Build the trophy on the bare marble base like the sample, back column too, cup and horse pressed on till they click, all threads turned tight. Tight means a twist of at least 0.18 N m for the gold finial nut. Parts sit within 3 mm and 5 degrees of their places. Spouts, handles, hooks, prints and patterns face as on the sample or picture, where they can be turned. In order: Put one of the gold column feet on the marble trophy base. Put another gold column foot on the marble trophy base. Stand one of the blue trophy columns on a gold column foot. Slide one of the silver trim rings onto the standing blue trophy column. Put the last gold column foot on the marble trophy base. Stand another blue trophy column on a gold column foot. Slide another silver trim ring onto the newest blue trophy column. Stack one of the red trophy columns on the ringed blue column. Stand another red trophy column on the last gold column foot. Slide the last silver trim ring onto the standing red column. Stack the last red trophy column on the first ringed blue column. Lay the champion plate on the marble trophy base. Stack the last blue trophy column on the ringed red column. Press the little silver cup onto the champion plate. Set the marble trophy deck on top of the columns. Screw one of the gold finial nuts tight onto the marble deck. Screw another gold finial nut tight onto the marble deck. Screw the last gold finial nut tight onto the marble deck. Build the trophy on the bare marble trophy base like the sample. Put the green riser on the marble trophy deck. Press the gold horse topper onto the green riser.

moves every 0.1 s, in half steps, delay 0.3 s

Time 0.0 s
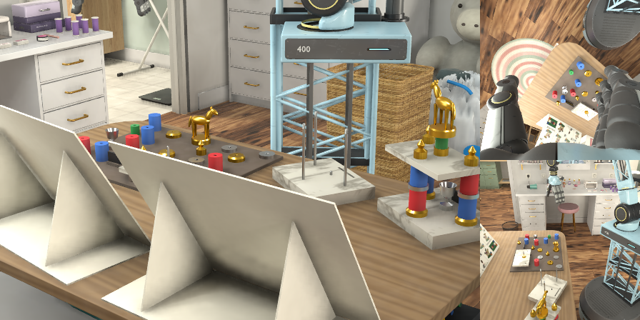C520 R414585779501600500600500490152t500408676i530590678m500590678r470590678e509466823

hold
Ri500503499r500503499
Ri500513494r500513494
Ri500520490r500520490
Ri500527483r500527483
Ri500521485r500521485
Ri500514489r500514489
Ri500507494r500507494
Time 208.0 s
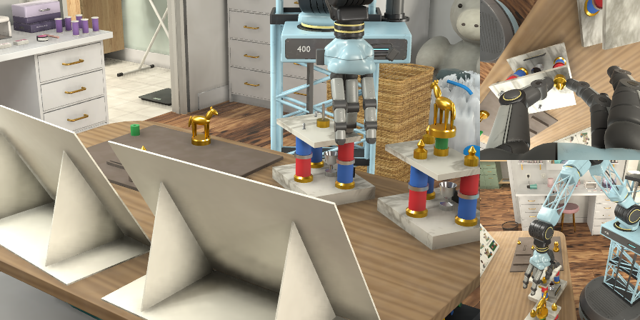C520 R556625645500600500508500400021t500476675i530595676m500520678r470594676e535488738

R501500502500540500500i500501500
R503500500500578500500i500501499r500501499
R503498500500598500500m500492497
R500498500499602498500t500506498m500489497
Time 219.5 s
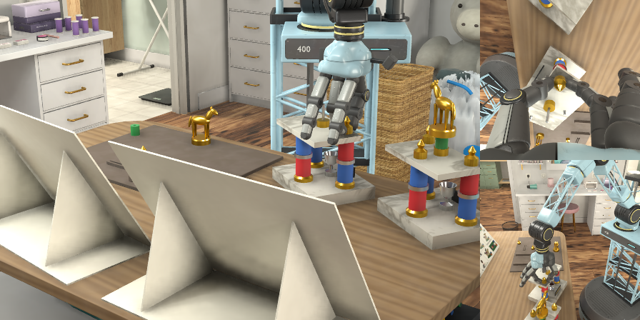C520 R557626645501600500442501419020t500477675i530610668m500520678r470611667e545487738

R501496502500550500500t500501500i500504497m500499500r500504497
R500498500500518500500t500499500m500501500
R500498500501504502500i500504497
R500500500501482502500t500499499i500502499m500500499
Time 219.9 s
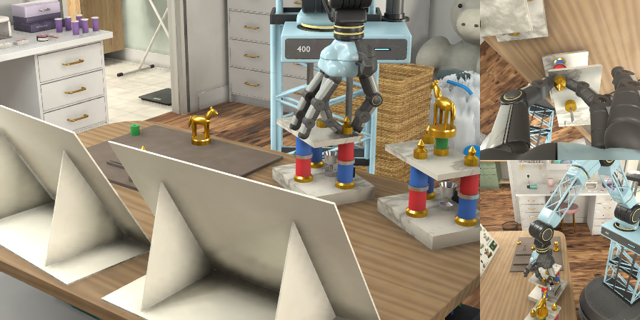C520 R556626645501600500401501484020t500477675i530601674m500520678r470601674e553486738

R500500500500442500500t500499500m500501500
R498500501500412500500t500497500m500502499e457502503
R498500501500400500500m500502499
R500500500500398500500
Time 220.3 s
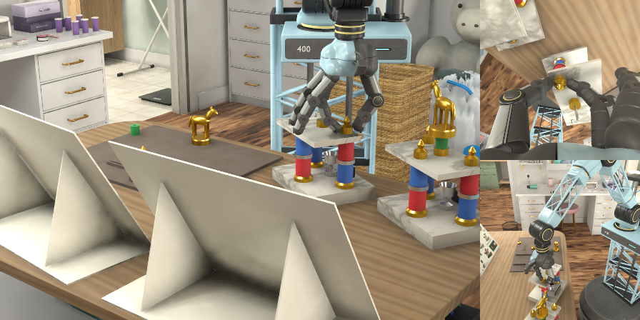C520 R557626645500600501401500488024t500476676i530606670m500522678r470606670e554486738

R501500502500398500500i500507495m500502500r500508495
R501500502500398500500t500502500i500518487m500499501r500518487
R498502501500400500500t500504500m500497501
R500502500500406500500t500504500m500496500e452512500
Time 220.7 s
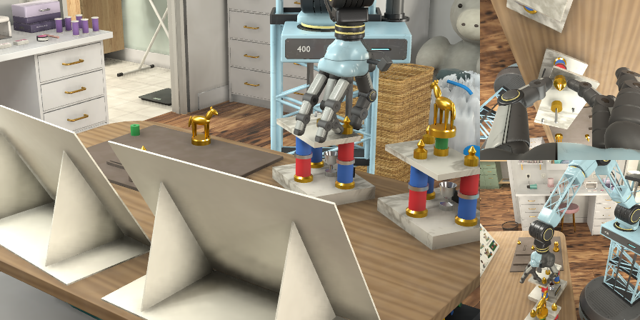C520 R557626645500600501430500429028t500473676i530607670m500524677r470606670e546487738

R500502500502436499500t500504500m500495500r500504497
R500500500502470499500t500500501m500499500
R500500500500492500500t500504499i500499500m500492498r500498502
Rt500509497i500495504m500486495r500494505
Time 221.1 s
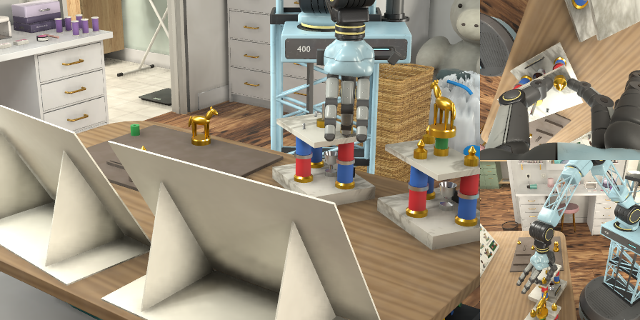C520 R557626645500600500494500400024t500476676i530624658m500523678r470623658e537488738

Rt500512495i500493506m500482493r500492506
Ri500492506m500483493r500492506
Rt500512496i500492506m500482493r500492506
Ri500492506r500492505
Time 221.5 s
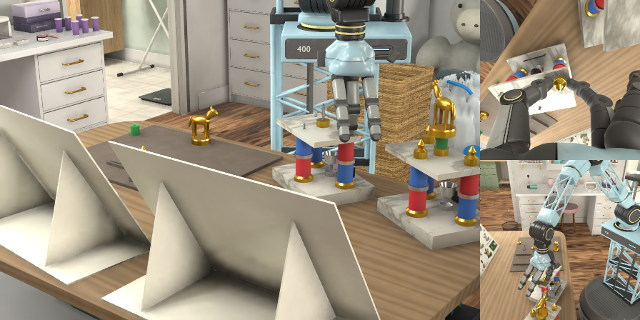C520 R557626645500600500508500400022t500476676i530622659m500521678r470623659e535489738

Ri500492505r500492505
Ri500492505r500492505
R500498500500506500500i500492505r500492505
R500498500500540500500i500492505r500492505
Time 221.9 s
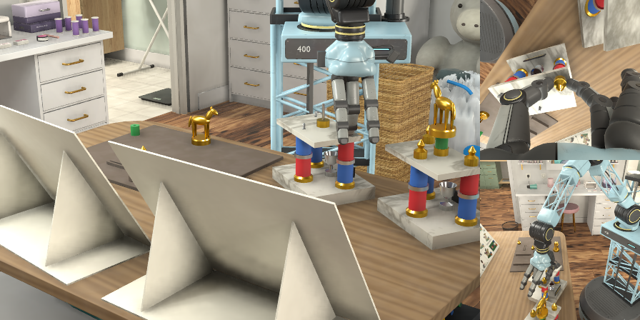C520 R557626645500600500508500400020t500477675i530613666m500521678r470612666e535489738

R499498498500578500500i500492504r500491504
R499496498500598500500i500495502r500492504
R499496498499602498500i500497501
R500496500499602498500i500497501
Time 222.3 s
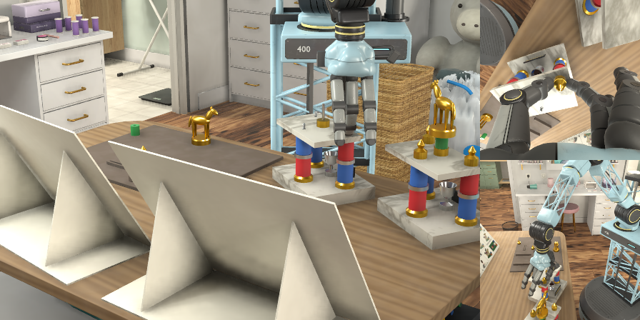C520 R557626645500600500497500400020t500477676i530603673m500521678r470603672e536489738

R500496500500600500500
R500496500500600500500
R500496500500600500500m500483494e538496501
R500496500500578500500t500506498m500492497
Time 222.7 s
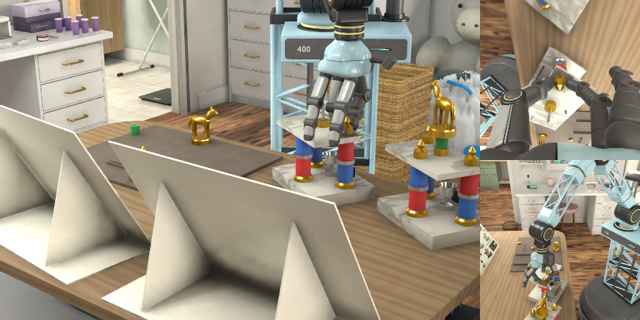C520 R557626645501600500432501427020t500477676i530597675m500520678r470595676e545486738

R500496500500544500500t500499500i500501500m500499500
R500496500500516500500m500501500
Rt500499500
R500500500500474500500t500499500
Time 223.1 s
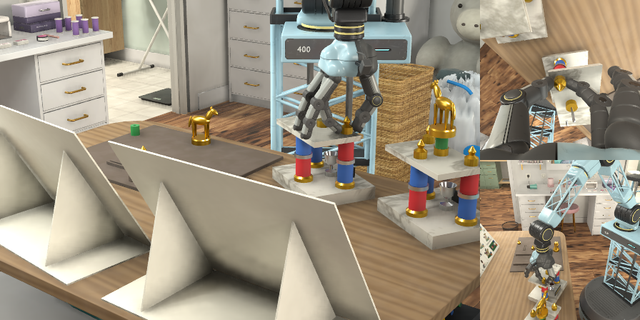C520 R557626645501600500401501485021t500477676i530595676m500521678r470595676e553486738

R500500500500434500500t500498500i500499500m500501500
R498500501500408500500t500497500m500503500
R498500501498398501500
R501500502498398501500i500512494r500512494e455506500
